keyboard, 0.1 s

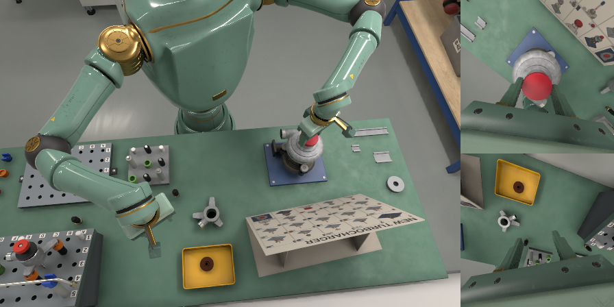R -177 758 148, 0 100 0, -82 0 -58, 58. L 256 808 429, 0 100 1, -81 0 -59, 55. Base. Camera 1014, 1 91 42, 100 -1 0

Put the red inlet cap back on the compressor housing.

L> f2 x12
